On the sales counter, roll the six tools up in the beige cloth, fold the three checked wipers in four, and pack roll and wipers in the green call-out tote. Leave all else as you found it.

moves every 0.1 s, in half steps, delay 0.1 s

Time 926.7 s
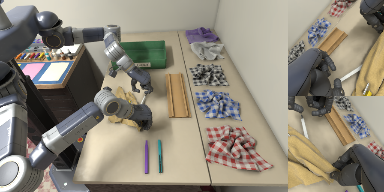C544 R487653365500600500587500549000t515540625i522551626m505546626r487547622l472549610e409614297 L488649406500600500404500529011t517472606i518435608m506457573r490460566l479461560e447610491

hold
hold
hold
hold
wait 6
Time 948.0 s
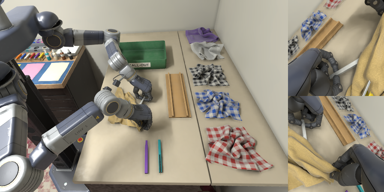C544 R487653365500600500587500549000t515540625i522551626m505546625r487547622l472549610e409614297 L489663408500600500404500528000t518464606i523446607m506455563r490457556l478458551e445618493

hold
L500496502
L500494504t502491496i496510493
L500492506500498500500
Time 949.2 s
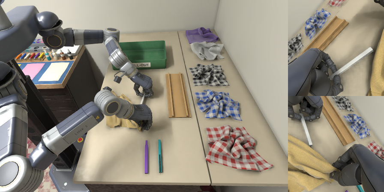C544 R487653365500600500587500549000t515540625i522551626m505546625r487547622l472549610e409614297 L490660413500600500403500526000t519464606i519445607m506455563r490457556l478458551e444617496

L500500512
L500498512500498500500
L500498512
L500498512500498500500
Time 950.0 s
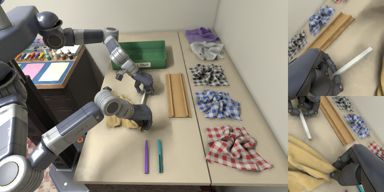C544 R487653365500600500587500549000t515540625i522551626m505546625r487547622l472549610e409614297 L491660417500600500403500523000t519464606i519445607m506455563r490457556l478458551e442618499

L500498512500498500500
L500498512500498500500e498494508
L500498512500498500500
L502498512
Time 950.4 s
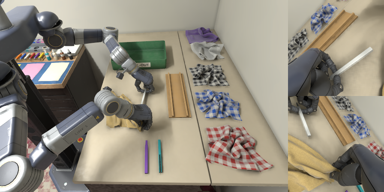C544 R487653365500600500587500549000t515540625i522551626m505546625r487547622l472549610e409614297 L492660420500600500402500522000t519464606i519445607m506455563r490457556l478458551e441617501

L502498512500498500500
L500498510
L500498510500498500500
L502498512t501491496i502510493
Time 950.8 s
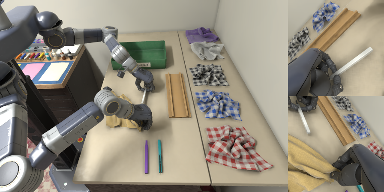C544 R487653365500600500587500549000t515540625i522551626m505546625r487547622l472549610e409614297 L492660422500600500402500521000t519464606i519445607m506455563r490457556l478458551e441617502

L502498512500498500500
L500498512
L500498512500498500500
L500498512
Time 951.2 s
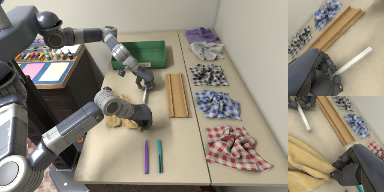C544 R487653365500600500587500549000t515540625i522551626m505546625r487547622l472549610e409614297 L493660425500600500402500519000t519464606i519445607m506455563r490457556l478458551e440617504

L500500510500498500500
L500500510
L500498508
hold
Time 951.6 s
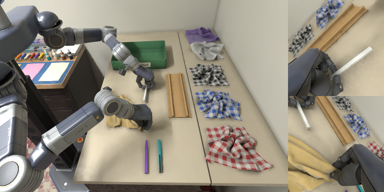C544 R487653365500600500587500549000t515540625i522551626m505546625r487547622l472549610e409614297 L493660427500600500402500518000t519464606i519445607m506455563r490457556l478458551e439617505

L498498502
hold
hold
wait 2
Lt500491496
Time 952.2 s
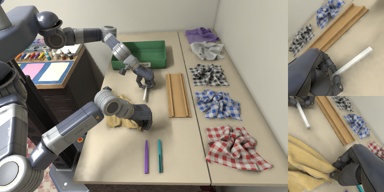C544 R487653365500600500587500549000t515540625i522551626m505546625r487547622l472549610e409614297 L493660427500600500402500518000t519464606i519445607m506455563r490457556l478458551e439617505

hold
hold
hold
hold
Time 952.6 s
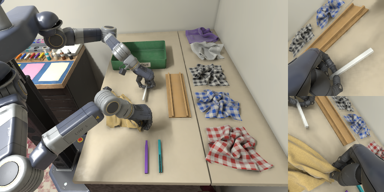C544 R487653365500600500587500549000t515540625i522551626m505546625r487547622l472549610e409614297 L493660427500600500402500518000t518464606i519445607m506455563r490457556l478458551e439617505

hold
hold
hold
hold
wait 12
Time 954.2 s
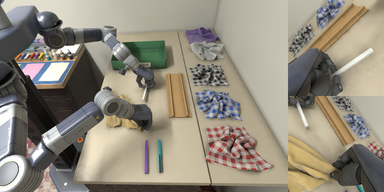C544 R487653365500600500587500549000t515540625i522551626m505546625r487547622l472549610e409614297 L493660427500600500402500518000t518464606i519445607m506455563r490457556l478458551e439617505

hold
hold
hold
hold
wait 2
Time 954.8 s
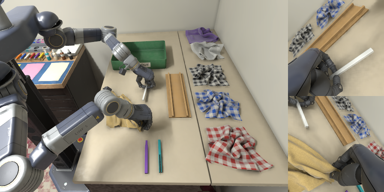C544 R487653365500600500587500549000t515540625i522551626m505546625r487547622l472549610e409614297 L493660427500600500402500518000t518464606i519445607m506455563r490457556l478458551e439617505

hold
hold
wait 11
L500498504500498498500
L502498510
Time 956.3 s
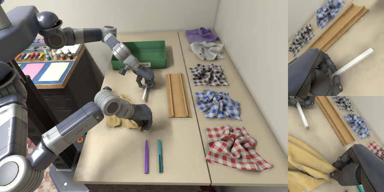C544 R487653365500600500587500549000t515540625i522551626m505546625r487547622l472549610e409614297 L493660427500600500402500518000t518464606i519445607m506455563r490457556l478458551e439617506

L505498516500498500500
L509498522500496500500e496494510
L511498528500494500500e493494514
L513496531500494500500e491498514
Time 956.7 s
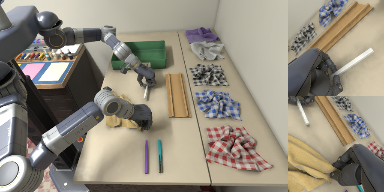C544 R487653365500600500587500549000t515540625i522551626m505546625r487547622l472549610e409614297 L495660430500600500401500516000t518464606i519445607m506455563r490457556l478458551e438617507

L513496533500494500500e492498512
L513498533500494500500e489498516
L513498533500496500500
L515496533500494500500t500492497i502511492
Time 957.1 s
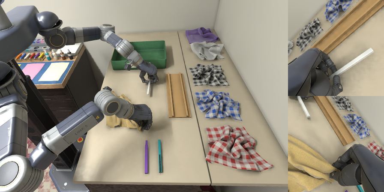C544 R487653365500600500587500549000t515540625i522551626m505546625r487547622l472549610e409614297 L498659438500600500401500511000t518464606i519445607m506455563r490457556l478458551e435616511

L513498531500494500500
L511498528500494500500
L511500526
L509502526500496498500
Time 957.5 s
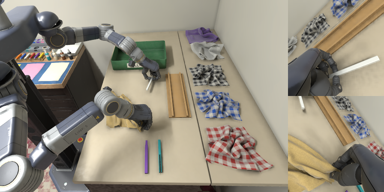C544 R487653365500600500587500549000t515540625i522551626m505546625r487547622l472549610e409614297 L501659444500600500400500507000t516464606i521446607m506455563r490457556l478458551e433616513

L507502522500496498500
L505504516500496500500t503491497i500510493
L504506510
L500508504
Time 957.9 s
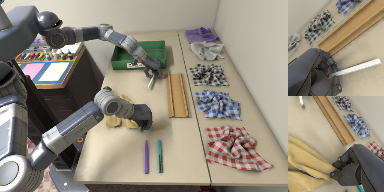C544 R487653365500600500587500549000t515540625i522551626m505546625r487547622l472549610e409614297 L503660449500600500400500504000t516464606i521446607m506455563r490457556l478458551e432617515

L498508502
L498506502e500500500
L498504500e502496500
L498502500
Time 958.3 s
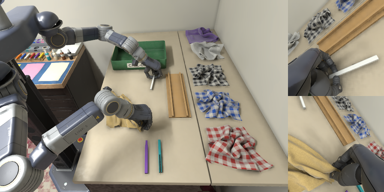C544 R487653365500600500587500549000t515540625i522551626m505546625r487547622l472549610e409614297 L504662449500600500400500504000t517464607i520446607m506455563r490457556l478458551e431618515

hold
hold
Lt503491496i501509494
Lt501496499i500504498
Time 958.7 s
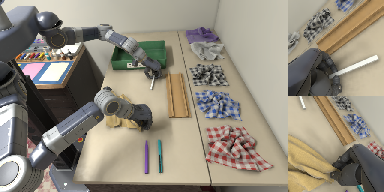C544 R487653365500600500587500549000t515540625i522551626m505546625r487547622l472549610e409614297 L504662449500600500400500504000t517464607i520446607m506455563r490457556l478458551e431618515

Lt500501500i499500500
Lt500502500i499498500
Lt500503500i500497499
Lt500504500i500496499
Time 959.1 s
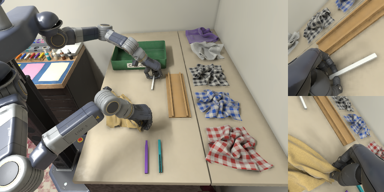C544 R487653365500600500587500549000t515540625i522551626m505546625r487547622l472549610e409614297 L504662449500600500400500504001t517466607i519444608m506455563r490457556l478458551e431618515

Lt500508501i499491500m500501504r500501502l500501501
Lt500504501i498492501m500500506r500502506l501502505
Lt500502500m500500507r500501505l500501503
Lm500500506r500501503l501502506
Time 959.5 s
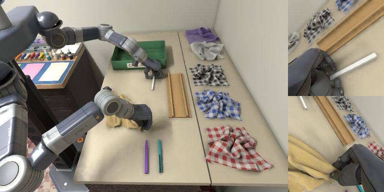C544 R487653365500600500587500549000t515540625i522551626m505546625r487547622l472549610e409614297 L504662449500600500400500504012t517472608i518435607m507456567r490459559l478460554e431618515

Lm500501505r500502503
Lm500501504r500502504
Ll500500502
hold
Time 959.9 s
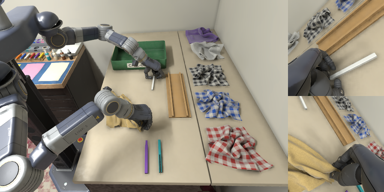C544 R487653365500600500587500549000t515540625i522551626m505546625r487547622l472549610e409614297 L504662449500600500400500504012t517472607i518434608m506457573r490461563l479461558e431618515

Lr500499501
Lr500499501
Lr500499501
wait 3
L498496500
L498490500
L498484500
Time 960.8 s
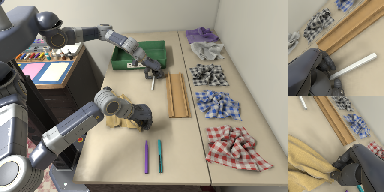C544 R487653365500600500587500549000t515540625i522551626m505546625r487547622l472549610e409614297 L504662449500600500400500504012t517472607i518434608m506457574r490460566l478461559e431617515

L496478500
L494474498
L490472492498500500500
L481474485498498500500
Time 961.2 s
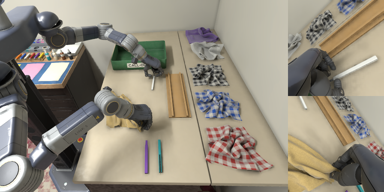C544 R487653365500600500587500549000t515540625i522551626m505546625r487547622l472549610e409614297 L503658449500600500400500504012t517472607i518434608m506457574r490460566l478461559e432616515

L473478479
L465480473500498500500e512488488
L459482466500496500500e515486487
L457484464
